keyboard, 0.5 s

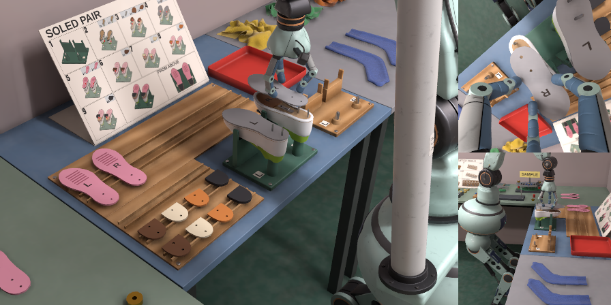R 134 684 1153, 0 100 0, -97 0 26, 55, tips 0 -33 145, 35 20 147, -31 14 146. Base. Camera 849, 0 61 79, 100 -1 0

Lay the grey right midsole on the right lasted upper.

> d7 f3 s8 q1 x14
